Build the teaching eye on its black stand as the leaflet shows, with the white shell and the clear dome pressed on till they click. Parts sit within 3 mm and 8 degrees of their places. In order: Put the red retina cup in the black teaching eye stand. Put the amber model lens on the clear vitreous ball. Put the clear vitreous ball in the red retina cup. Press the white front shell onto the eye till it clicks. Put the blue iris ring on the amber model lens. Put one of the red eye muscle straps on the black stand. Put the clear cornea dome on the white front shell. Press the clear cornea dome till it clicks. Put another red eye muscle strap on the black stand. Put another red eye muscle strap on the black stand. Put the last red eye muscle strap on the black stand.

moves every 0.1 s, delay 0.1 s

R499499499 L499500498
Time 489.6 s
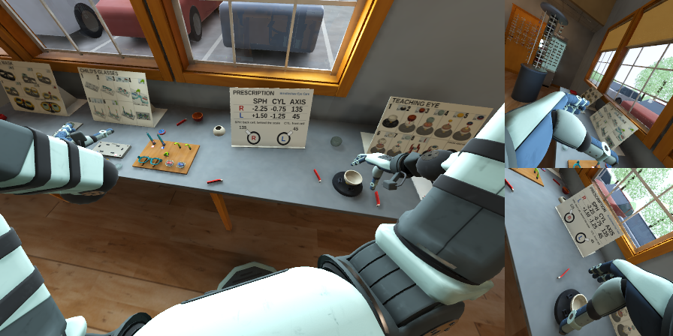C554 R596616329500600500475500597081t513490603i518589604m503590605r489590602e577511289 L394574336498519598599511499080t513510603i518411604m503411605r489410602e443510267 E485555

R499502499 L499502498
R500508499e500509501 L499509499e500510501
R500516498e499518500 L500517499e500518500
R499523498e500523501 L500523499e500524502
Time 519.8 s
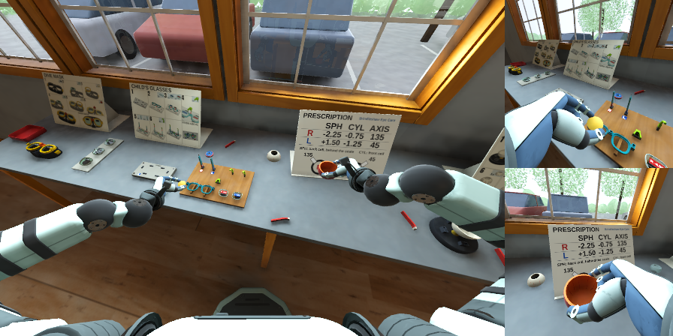C548 R568604343451572548570500572040t513507605i513580606m505538554r492536548e621564264 L437622341552567552571500430013t513478604i513442605m505463557r492465550e374572254 E500549

B486429483
B486427483
B486428484
B487430484
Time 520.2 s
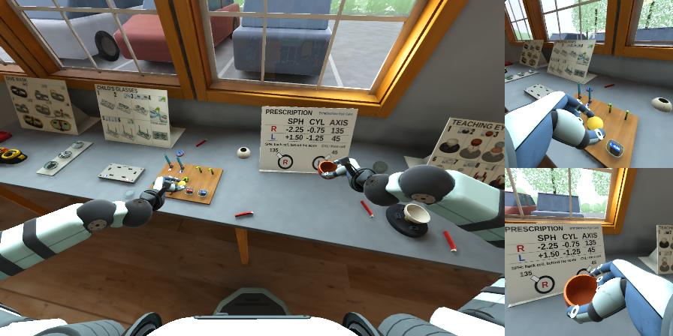C548 R567604343450572548570500572040t513507605i513580606m505538554r492536548e620564264 L437622341552567553571500430013t513478604i513442605m505463557r492465550e373572254 E500549

B487429483
B487431483
B487433484
B488436485
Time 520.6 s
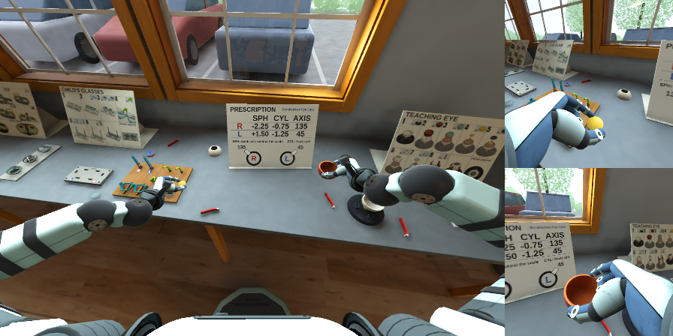C548 R568604343450572548570500572040t513507605i513580606m505538554r492536548e621564264 L437622341552567552571500430013t513478604i513442605m505463557r492465550e374572254 E500549

B488440486
B489444487
B490448488
B492452489
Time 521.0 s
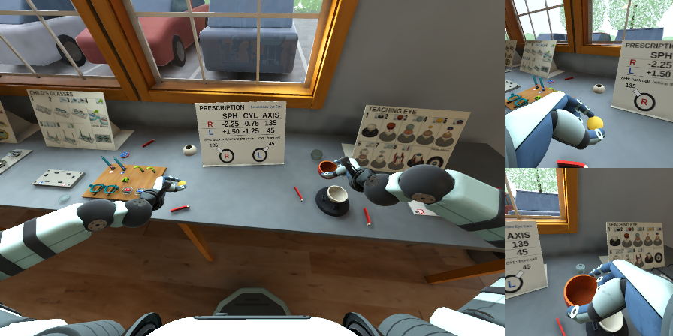C548 R567604343450572548570500572040t513507605i513580606m505538554r492536548e621564264 L437622341552567553571500430013t513478604i513442605m505463557r492465550e374572255 E500549

B493458490
B493463491
B494469493
B495475495
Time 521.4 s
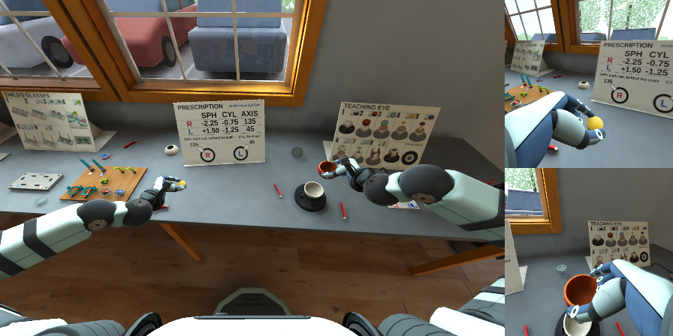C548 R567604343450572548570500572040t513507605i513580606m505538554r492536548e622564263 L437622341552567552571500430013t513478604i513442605m505463557r492465550e375572254 E500549

B497482496
B498488497
B499494498
B505495499
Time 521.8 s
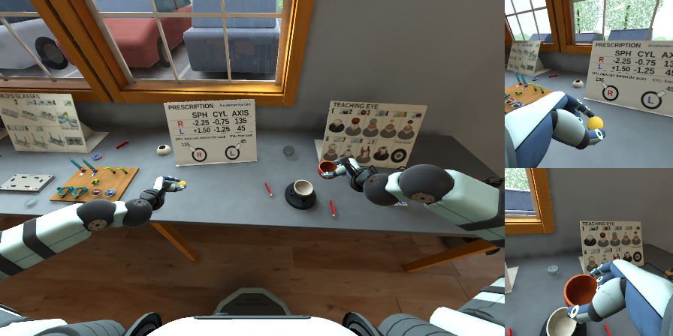C548 R567604344450572548570500572040t513507605i513580606m505538554r492536548e623564263 L437622341552567553571500430013t513478604i513442605m505463557r492465550e376572255 E500549

B517489498
B530480496
B540473494
B546469493
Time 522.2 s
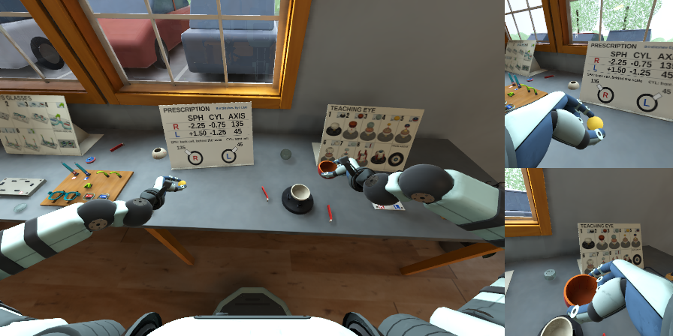C548 R568603344451572549570499572040t513507605i513580606m505538554r492536548e625564263 L438622342553567553571500430013t513478604i513442605m505463557r492465550e378573254 E500549

B547468493
B542471494
B534477496
B522486497
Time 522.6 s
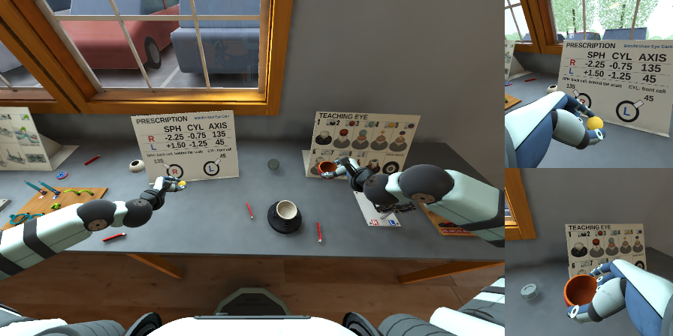C548 R567605343450572548570501572040t513507605i513580606m505538554r492536548e622564259 L437622340552568552571500430013t513478604i513442605m505463557r492465550e375572251 E500549

B509494499
hold
hold
hold
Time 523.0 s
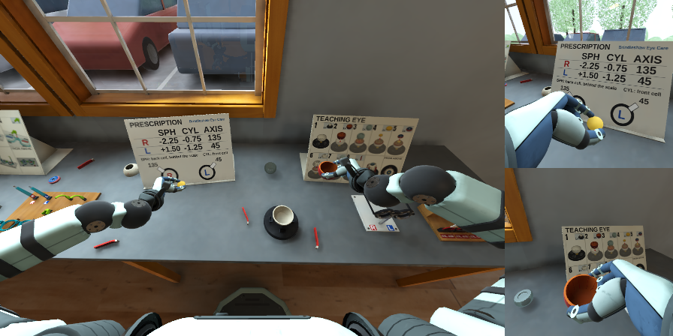C548 R567604343450572549570500572040t513507605i513580606m505538554r492536548e625564262 L437621340552567553571500430013t513478604i513442605m505463557r492465550e377572254 E500549

hold
hold
hold
hold
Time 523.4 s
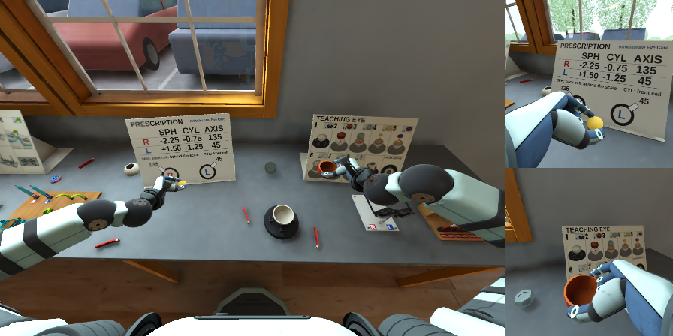C548 R567604343450572548570500572040t513507605i513580606m505538554r492536548e624564262 L437622341552567552571500430013t513478604i513442605m505463557r492465550e377572254 E500549

hold
hold
R500500499500499500500
R497500496500492500500
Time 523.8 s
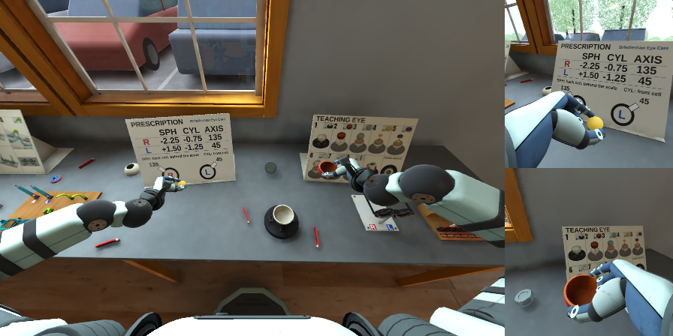C548 R568604343450572548570500572040t513507605i513580606m505538554r492536548e625564263 L437622341552567553571500430013t513478604i513442605m505463557r492465550e378572255 E500549

R494500491500485500500
R492499488500481500500
R492499488501480500500
R492500491501481500500
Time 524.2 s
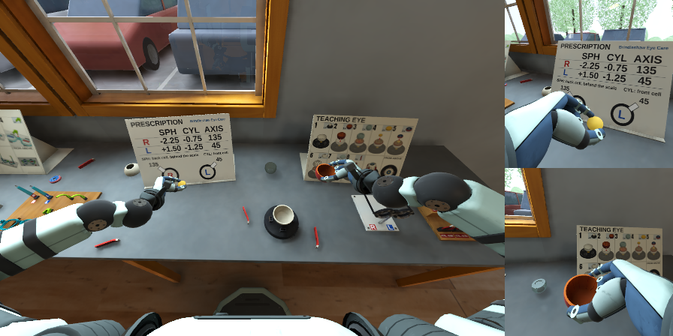C548 R564604340441572536553500585040t513507605i513580606m505538554r492536548e627567255 L437622341552567553571500430013t513478604i513442605m505463557r492465550e377572255 E500549

R491504491500481500500
R486514486500480500500
R481524480500480500500
R479531477500481501500
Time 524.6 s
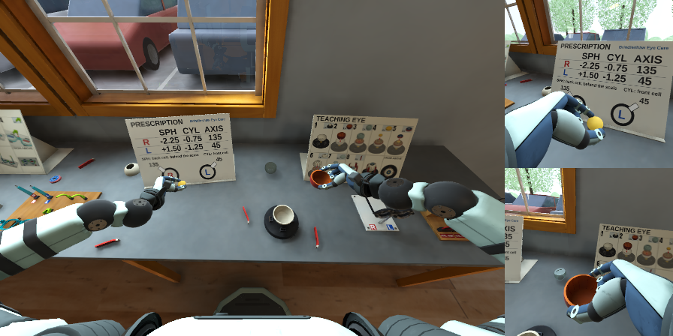C548 R559608334433572518527500596040t513507605i513580606m505538554r492536548e629569249 L437622341552567552571500430013t513478604i513442605m505463557r492465550e378572255 E500549

R478533478500481501500
R478534479500481500500
R480532481500482500500
R487521487500489500500
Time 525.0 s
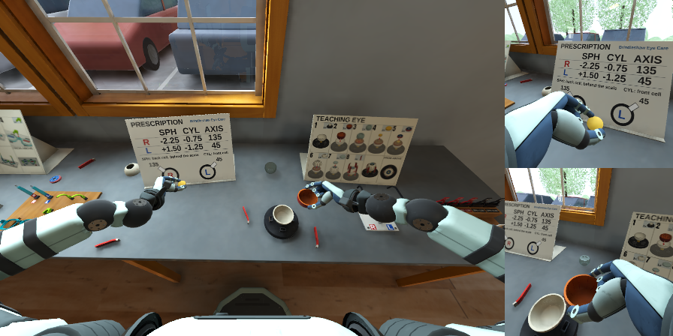C548 R550623325431572499499500600040t513507605i513580606m505538554r492536548e629572249 L437622341552567553571500430013t513478604i513442605m505463557r492465550e378572255 E500549

hold
R500500498501499500500
hold
R500499499
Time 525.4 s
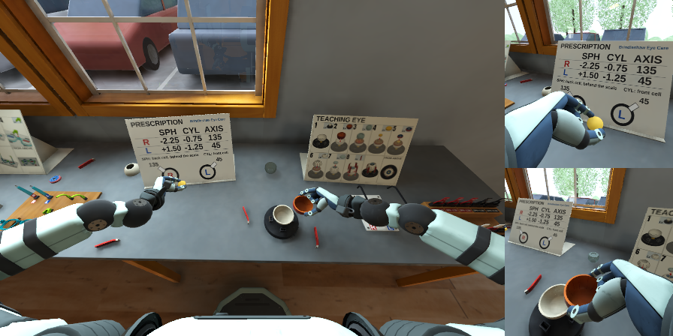C548 R548626323431572495492500600040t513507605i513580606m505538554r492536548e629573250 L437622341552567553571500430013t513478604i513442605m505463557r492465550e378572255 E500549

R498499499
R486501498499500500500
R474503496
R468505495
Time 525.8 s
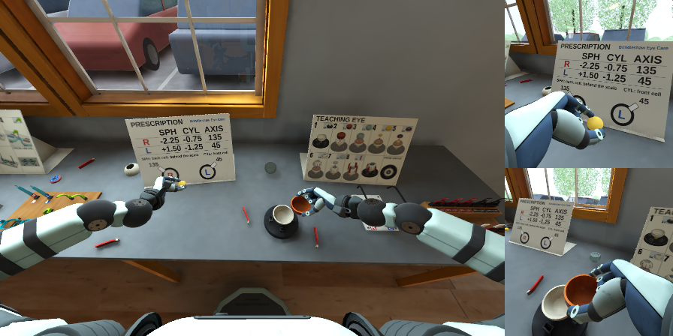C548 R544627322431572494492500600040t513507605i513580606m505538554r492536548e628573252 L437622341552567553571500430013t513478604i513442605m505463557r492465550e377572255 E500549

R469507495
R478513496500500501500
R488519497
R497521499
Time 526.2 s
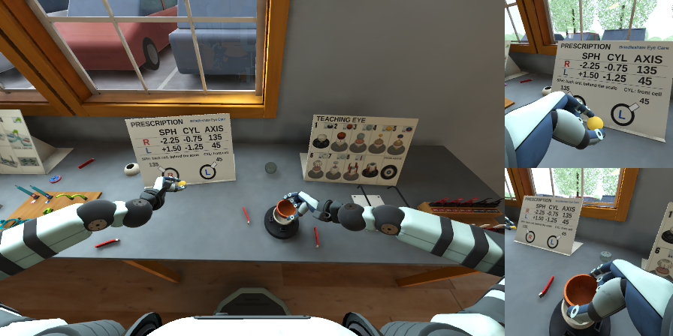C548 R533631321431572494492501600040t513507605i513580606m505538554r492536548e626574262 L437622341552567552571500430013t513478604i513442605m505463557r492465550e378572255 E500549

R500520499e498511504
R500515499
R500509499t500505500i500494501
R500503499t500502500i500498500
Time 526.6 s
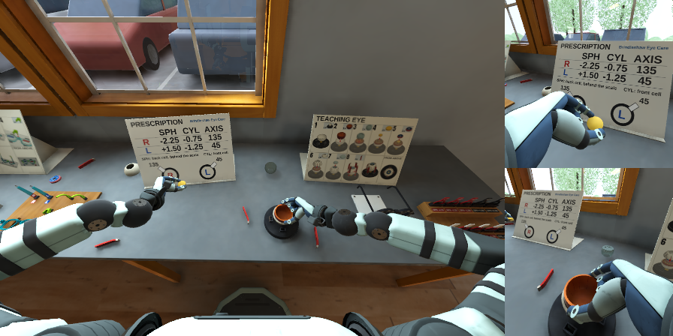C548 R532639321431572494492501600040t513507605i513580606m505538554r492536548e624578264 L437622341552567552571500430013t513478604i513442605m505463557r492465550e378572255 E500549

Rt500499500i500501500
hold
Rt500499500i500501500
Rt500499500i500501500
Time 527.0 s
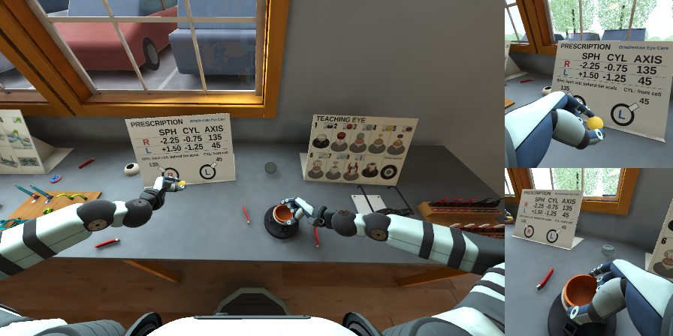C548 R533639321431572494492501600042t513506605i513582605m505538554r492536548e624579264 L437622341552567553571500430013t513478604i513442605m505463557r492465550e378572255 E500549

Rt500497500i500503500
Rt500491500i500506499m500499503r500499502
Rt500489500i500504499m500500505r500499504
Ri500501500m500500505r500499505
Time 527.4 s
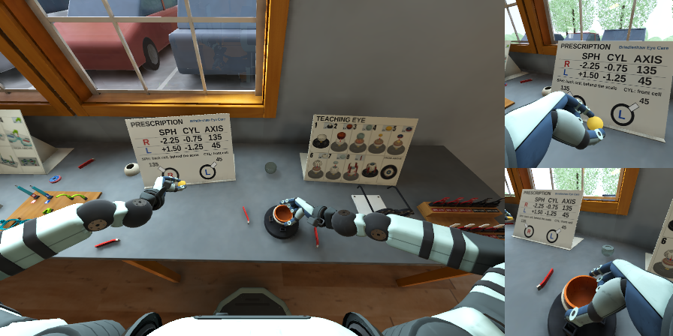C548 R533639321431572494492501600050t513500605i513586605m505537555r492535549e624579264 L437622341552567553571500430013t513478604i513442605m505463557r492465550e378572255 E500549

Rm500500505r500499505
Rt500499500i500498501m500499504r500499504
Rt500499500
hold
Rm500500501
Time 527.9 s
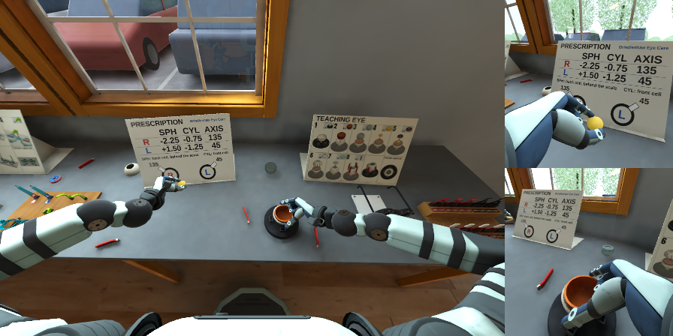C548 R533639321431572494492501600055t513493604i513585605m505536562r492533555e624578264 L437622341552567553571500430013t513478604i513442605m505463557r492465550e378572255 E500549

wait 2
R506487503500501500500t500504500i500497500
R513474509500503500500t500505500i500495500
R522471520500506500500t500503501i500497501
R527476531500509500500t500508501i500493501m500500498r500501498
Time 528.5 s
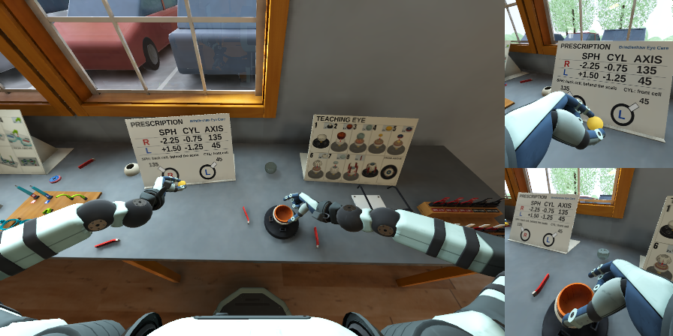C548 R536633324430572496495501600049t513497605i513581605m505536562r492533555e625576262 L437622341552567553571500430013t513478604i513442605m505463557r492465550e378572255 E500549

R523485540500512500500t500500499i500499500m500501500r500500501
R515493545500514500500t500504500i500496500m500500499r500501500
R501503547500516500500t500504500i500496500m500500497r500500498
R491511547500518500500t500499499i500502499m500500501r500500501e479507541
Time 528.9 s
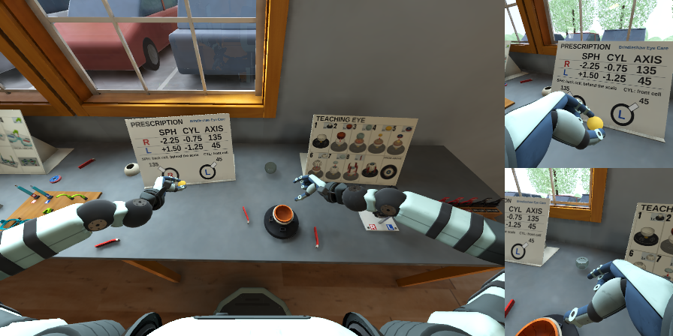C548 R545628342431572509513501599044t513500605i513577606m505537561r492534555e624573265 L437622341552567553571500430013t513478604i513442605m505463557r492465550e377572255 E500549

R485517545500518501500t500497499
R482518545501518501500r500500502
R482518545501519500500t500498500
R482519545500519500500
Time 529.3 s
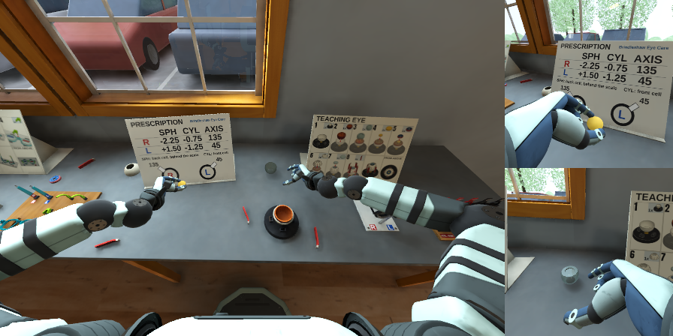C548 R539635362435571526538501592047t513499604i513580605m505537562r492534556e614576282 L437622341552567552571500430013t513478604i513442605m505463557r492465550e378572254 E500549

R482519546500518500500e456517537
R483517542501517500500
R489511525501512500500
R496504508
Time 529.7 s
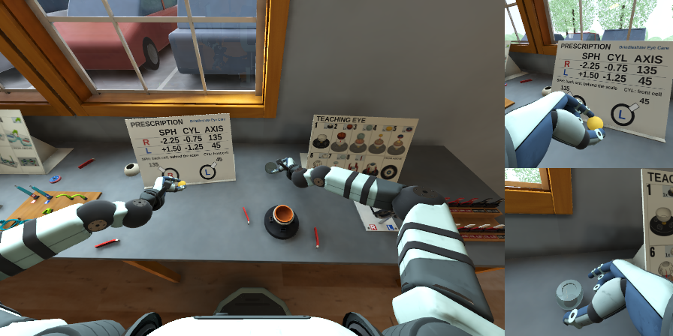C548 R532642381443571542560500580047t513499604i513580605m505537563r492534556e597582297 L437622341552567552571500430013t513478604i513442605m505463557r492465550e378572254 E500549

hold
hold
hold
hold
